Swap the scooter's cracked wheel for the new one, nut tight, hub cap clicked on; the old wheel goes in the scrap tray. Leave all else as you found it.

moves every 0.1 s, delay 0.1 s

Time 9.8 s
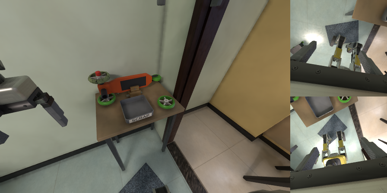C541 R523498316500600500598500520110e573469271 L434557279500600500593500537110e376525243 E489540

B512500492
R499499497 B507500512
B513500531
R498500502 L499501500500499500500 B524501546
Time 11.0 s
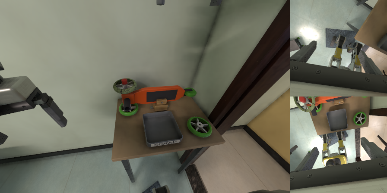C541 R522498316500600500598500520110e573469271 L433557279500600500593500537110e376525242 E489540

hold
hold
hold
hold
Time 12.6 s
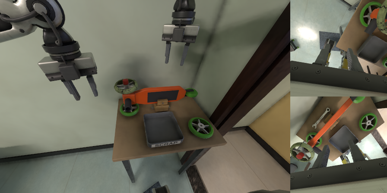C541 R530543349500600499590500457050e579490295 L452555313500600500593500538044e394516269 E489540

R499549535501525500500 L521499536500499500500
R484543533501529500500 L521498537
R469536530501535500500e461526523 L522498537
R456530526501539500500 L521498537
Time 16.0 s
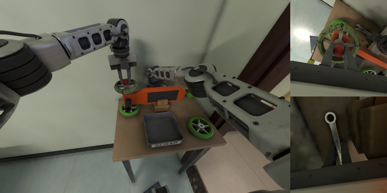C541 R513617375500600500513500401012e545540314 L476566352500600500592500539027e438521291 E489540

R500444500 L500469499
R499437500 L499471500
R501435499 L500474500
R508439497 L501483500
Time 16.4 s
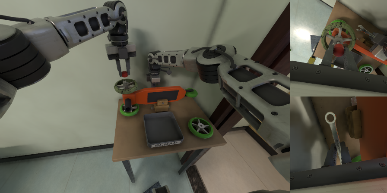C541 R513595375500600500513500401012e549526314 L476555352500600500592500539027e442515290 E489540

R515446495
R518461495
R517476495
R511489497
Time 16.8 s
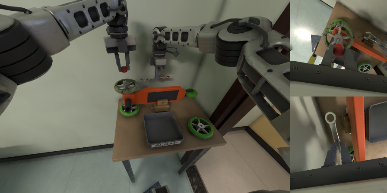C541 R518572374500600500513500401012e556514312 L476550352500600500592500539027e444513290 E489540

hold
L499500500
hold
R501499499500501500500 L500500498
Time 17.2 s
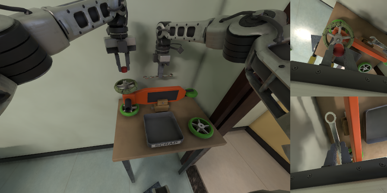C541 R521569373500600500513500401012e559512311 L476550352500600500592500539027e444513290 E489540

R506496495500509500500 L501503489
R511493490500519500500 L502505477
R517490485500528500500 L503508465
R520487482500534500500e527480487 L503510457
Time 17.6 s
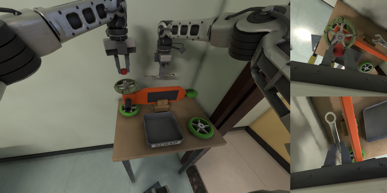C541 R523568371500600500500500400012e563510310 L476551347500600500592500539027e437513289 E489540

R516488478500535500500e527482486 L503515452
R505490471500531500500e526488488 L504521449
R489494465500523500500 L504529451499501500500
R472499460500513500500 L503537455
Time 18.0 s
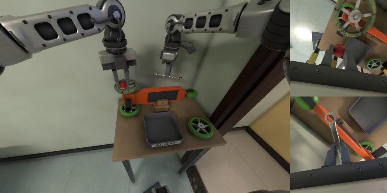C541 R529563361500600500453500412012e575503305 L478558328500600501592500539027e420516286 E489540

R461503458 L502544460
R457504457499501500500 L503550464
R459504464 L503553472e492521499
R463505478500501501500 L502556481
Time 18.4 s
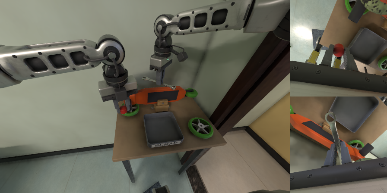C541 R515564343501600500443501418012e573498303 L479576310500600500592500539027e412524284 E489540

R468507492 L500558490
R473507503 L500560496
R480506506 L500553499
R487504505 L500541500
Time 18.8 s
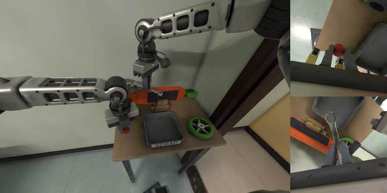C541 R501566338500600500442500418012e563498305 L480601305500600500592500539027e411536284 E489540

R492502504e489500501 L500530501
R494501503 L500524500
R496500501 L500516500
R497499500 L500507500
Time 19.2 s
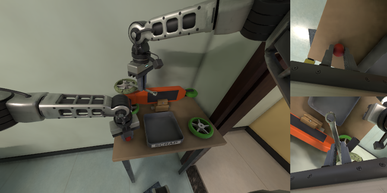C541 R496567340500600500443500418012e558499306 L480616305500600500592500539027e412544284 E489540

R498500498 L501501501500500500516
R498500497500501500500
R497500497500501500500 L500500500
R496500499499502500500
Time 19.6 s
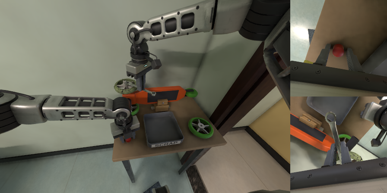C541 R495567339500600501441500419012e558499306 L480618305500600500592500539043e413545284 E489540

R494499501499502500500
R494499502500502500500
R496500502
hold
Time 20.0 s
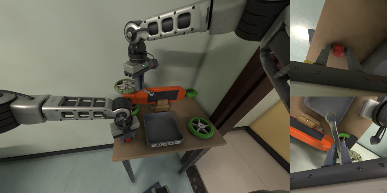C541 R493567339500600500439500421012e556499306 L480617305500600500592500539043e413545284 E489540

hold
R501500503500497500500
R503500505500494500500
R504500507500491500500
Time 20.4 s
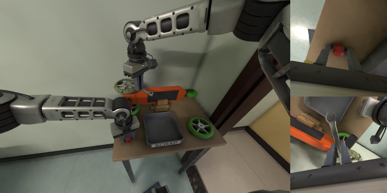C541 R493567340500600500440500420012e555499306 L480617305500600500592500539043e413545285 E489540

R504500508500489500500
R505500512501484500500
R506500515501480500500
R506500517501478500500
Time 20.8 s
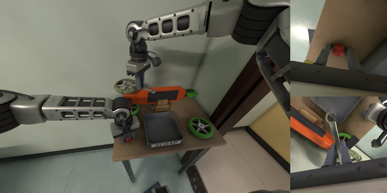C541 R495567343500600500454500411012e556501307 L480617305500600500592500539043e413545285 E489540

R504500518501477500500 L500498500
R503500517501479500500 L500489500500499500500
R501500515501482500500 L500476501500497500484
R500500512501486500500 L497460502500496500500
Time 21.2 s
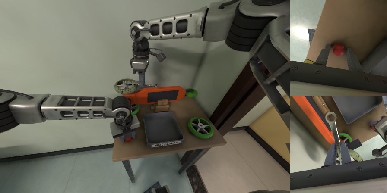C541 R497567349500600500484500401012e556505309 L480615305500600500592500539043e412544284 E489540

R501500509500490500500 L494448505500495500500
R508497506500497500500 L489442509500494500500
R517494504501502500500 L486441512500493500500
R529487506501503500500 L484442514499493500500
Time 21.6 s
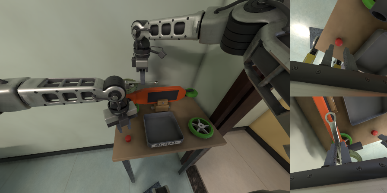C541 R498567353500600499499499400012e555507310 L477595307500600501589500546027e409533283 E489540

R537483509e525490494 L484443515499494500500
R546487511 L485444516500494500500
R552495513 L487448518500494500500
R554501515500499500500 L492458525500494501500
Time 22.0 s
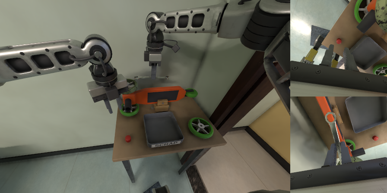C541 R513562356500600501497501400012e566504308 L470570313500600500584500554027e406522280 E489540

R552504517500498500500 L498468534500494501500
R548510521500496500500 L505480543500494500500
R542516525500494500500 L510490549500494500500
R532521527500493499500 L512498550500494500500
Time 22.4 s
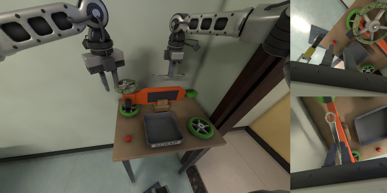C541 R535564364499600500500500400012e578508306 L469555327500600500579500562027e414515283 E489540

R524522527500493499500 L513502547501495500500
R518519523500493500500 L512504541501496501500
R514515519500494500500 L510503533501496501500
R509510512 L507502521
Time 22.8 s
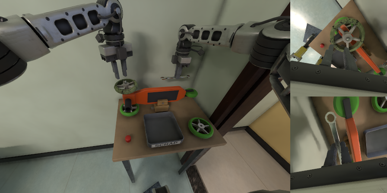C541 R547572375500600500510500401012e576515309 L474555346500600499574501568027e434515289 E489540

R503504505501499500500 L502502509
hold
hold
hold
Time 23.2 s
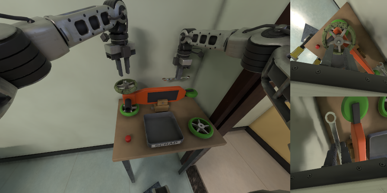C541 R549575378500600500513500401012e574518310 L476555352500600500572500569027e442515290 E489540

L500509501
L500518501500499500500
L500523501
L500523500500499500500
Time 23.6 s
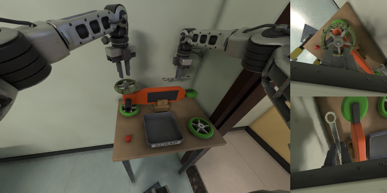C541 R549575378500600500513500401012e574518310 L476559352500600500572500569027e441517291 E489540

L501518500
L500513500
L500507500
hold
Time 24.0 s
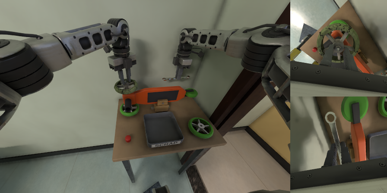C541 R549575378500600500513500401012e574518310 L476567352500600500571500570027e439521291 E489540

hold
L500500500500500500474
hold
hold
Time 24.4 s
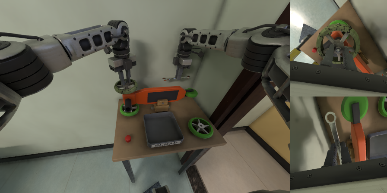C541 R549575378500600500513500401012e574518310 L476568352499600499571501570012e438522291 E489540

hold
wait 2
R500512502 L501500501501476499500
R499526503 L501500501501451500500
R499542505 L501500501500441500500
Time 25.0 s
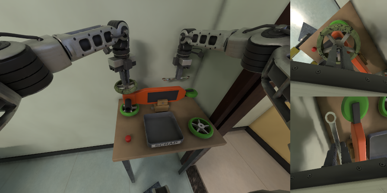C541 R549577378500600500513501401012e574519311 L476568352500600500562500579012e438522291 E489540

R500552505 L501500501501441500500
R500557504e491527505 L501500501501440500500
R500555502500499500500e489527505 L501500501501440499500
R500548500 L501499501501440499500
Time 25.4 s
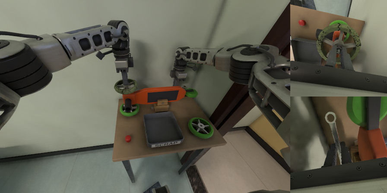C541 R549598380500600500513500401012e571529313 L476568352500600500479500598012e438521291 E489540

R500541500500500500500 L501499501500441500500e502494498
R500531500 L501499501500441500500
R500522500 L501499501501440500500
R500511500 L501499501501440500500
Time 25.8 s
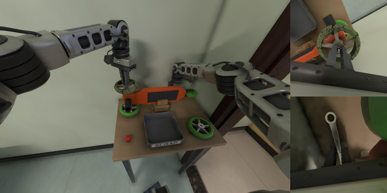C541 R549615380500600500514500401012e567540314 L476567352500600500411500546012e438519291 E489540

R500504500500500500515 L501499501500440500500
L501499501500440500500
L501499501501441500500
L501499501501441500500
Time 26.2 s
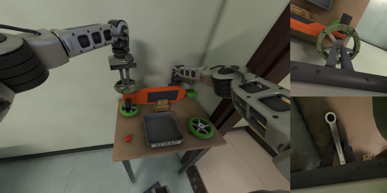C541 R549618380500600500514500401027e566542314 L476567352500600500408500460012e439518291 E489540

L501499501500440500500
L501499501500440500500
L501499501500440500500
L500499501500440500500
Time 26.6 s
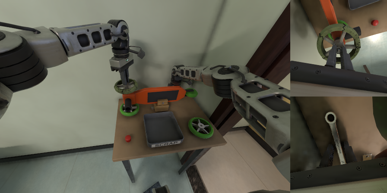C541 R549618380500600500514500401027e566542314 L476567352500600500472500404012e439517291 E489540

L500499501501445500500
L501499501501465500500
L501500501500487500500
hold
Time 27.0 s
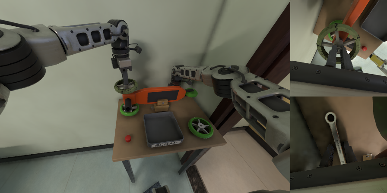C541 R549618380500600500514500401027e566542314 L476567352500600500544500410012e439517290 E489540

hold
L500500500500500500500
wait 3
L500500500500500500510
R500498500 L500500500500504500509
R501489500 L501500500500525500500
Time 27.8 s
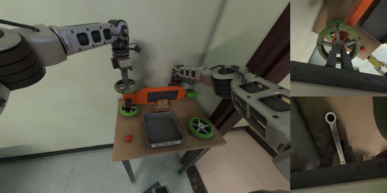C541 R549618380500600500514500401027e566542314 L476567352500600500546500411012e439516290 E489540

R501477500 L501499500500547500500
R500461500 L501499500500557500500
R499448500 L500500500500559500500
R500440500 L499500500500559500500
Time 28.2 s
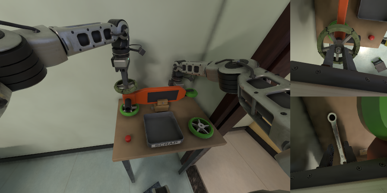C541 R549609380500600500514500401027e569535313 L476567352500600500491500400021e439517290 E489540

R500438499 L499500500500559500500
R501439497 L500500500500559500500
R501444495 L500500500500559500500
R501457493 L500500500500559500500
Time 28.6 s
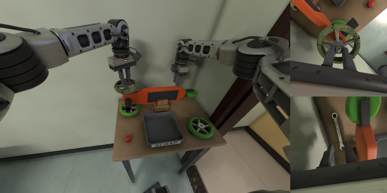C541 R549583380500600500514500401027e573522312 L476567352500600500418500443021e439518291 E489540

R501472491 L500500500500559500500
R501487494 L500500500500559500500
R500496498 L500500501500559500500
L500500501500559500500
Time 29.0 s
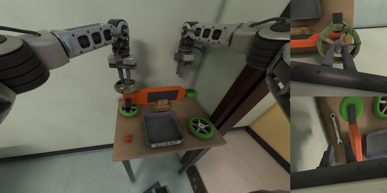C541 R550569377500600500514500401027e575515309 L476567352500600500403500526021e438519291 E489540

L501500500500559500500
L500500499500559500500
L500501500500559500500
L500501500500559500500
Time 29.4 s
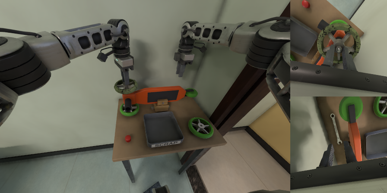C541 R549569376500600500514500401027e575515309 L476567352500600500458500591021e438520291 E489540

L500500500500559500500
L500499500500559500500
L500500500500559500500
L500500500500559500500
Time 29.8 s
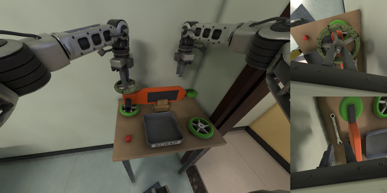C541 R549569376500600500514500401027e575515309 L476567352500600500542500591021e438521291 E489540

L500500500500559500500
L500500500500559500500
L500500500500555500500
L500500500500535501500
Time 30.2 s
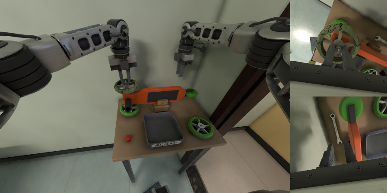C541 R549569376500600500514500401027e575515309 L476567352500600500597499526021e438521291 E489540

L500500500500513501479
hold
hold
hold
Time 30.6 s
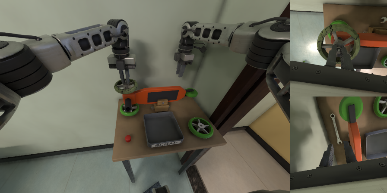C541 R549569376500600500514500401027e575515309 L476567352500600500600500495012e438522291 E489540

L501500500500496500500
L501500500500476500500
L501500500500454499500
L501500500500443499500
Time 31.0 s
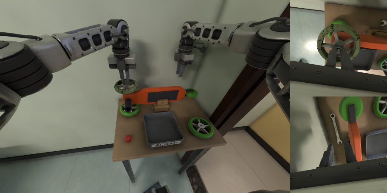C541 R549569376500600500514500401027e575515309 L476567352499600500600500509012e438522291 E489540

L501500500500441500500
L501500500500441500500
L501500500500441499500
L501500500500441499500
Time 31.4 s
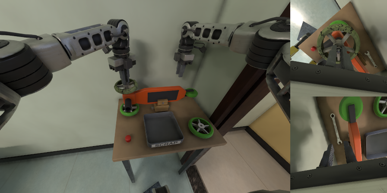C541 R549569376500600500514500401027e575515309 L476567352499600500558500581012e438521291 E489540

L501500500500441500500
L501500500500441500500
L501500500501441500500
L501500500501441500500
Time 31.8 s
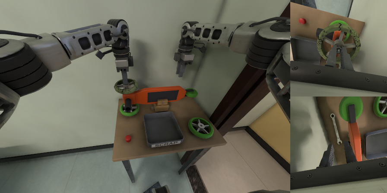C541 R549569376500600500514500401027e575515309 L476567352500600500475500597012e438521291 E489540

L501500500500441500500
L501500501500441499500e501495499
L501500501501441500500
L501500501501441500500
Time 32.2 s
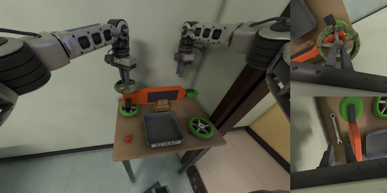C541 R549569376500600500514500401027e575515309 L476567352500600500410500543012e438519291 E489540

L501500501500441500500
L501500501500441499500
L501500501501441499500
L501500501501441500500
